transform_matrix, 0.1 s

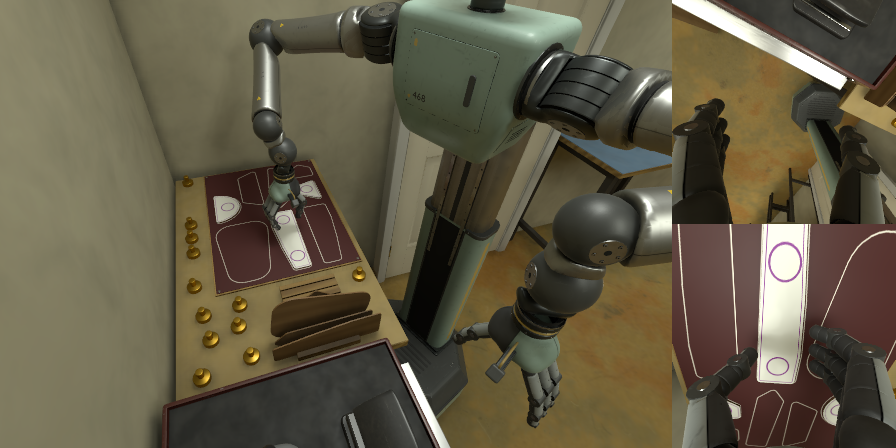R 342 -323 935, 4 0 -100, 99 -16 4, 59, tips 0 -40 145, 23 37 146, 0 37 146, -23 37 146. L 379 381 1116, -1 0 -100, 0 -100 0, 126, tips 0 76 145, 23 -74 147, 0 -74 147, -23 -74 147. Base. Camera 757 417 1676, -47 -57 -67, -78 63 2
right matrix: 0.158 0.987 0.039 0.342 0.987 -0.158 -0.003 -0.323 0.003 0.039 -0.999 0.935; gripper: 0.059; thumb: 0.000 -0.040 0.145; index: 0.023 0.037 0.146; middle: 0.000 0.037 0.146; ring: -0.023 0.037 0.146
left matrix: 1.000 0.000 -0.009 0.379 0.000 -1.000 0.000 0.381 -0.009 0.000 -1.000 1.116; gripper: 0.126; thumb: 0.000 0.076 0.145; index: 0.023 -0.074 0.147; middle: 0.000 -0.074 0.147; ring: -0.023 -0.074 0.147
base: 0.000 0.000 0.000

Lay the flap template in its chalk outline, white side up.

right matrix: -0.034 0.994 0.100 0.353 0.999 0.033 0.010 -0.289 0.007 0.100 -0.995 0.954; gripper: 0.038; thumb: 0.000 -0.028 0.145; index: 0.023 0.025 0.146; middle: 0.000 0.025 0.146; ring: -0.023 0.025 0.146
left matrix: 1.000 0.001 -0.008 0.379 0.001 -1.000 -0.001 0.381 -0.008 0.001 -1.000 1.116
